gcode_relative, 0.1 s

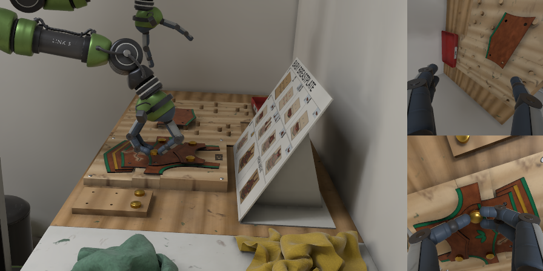R 420 -210 29, 0 0 -100, -96 27 0, 14, tips 0 -16 129, 12 15 130, -12 15 130. L 442 269 196, 58 8 -81, -80 -11 -59, 126, tips 0 75 145, 12 -74 147, -12 -74 147. Base. Camera 465 -1261 453, 6 94 -33, 100 -5 4

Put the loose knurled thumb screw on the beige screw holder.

T1 G91 G1 X-7.0 Y-14.9 Z0.2 A0.0 B-0.2 C-2.8 S0.0
